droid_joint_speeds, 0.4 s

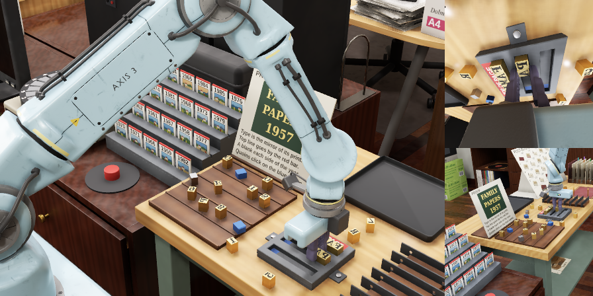R joints 13 51 -14 103 15 33 39, 538 -202 25, 1 0 -100, -100 0 -1, 16. Torso joints 504. Base. Camera -195 -706 769, 60 61 -53, 71 -70 -1

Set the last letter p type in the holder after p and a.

[0.00, -0.01, 0.00, 0.00, -0.01, 0.01, -0.01, 0.57, 0.000, 0.000, 0.000, 0.000]
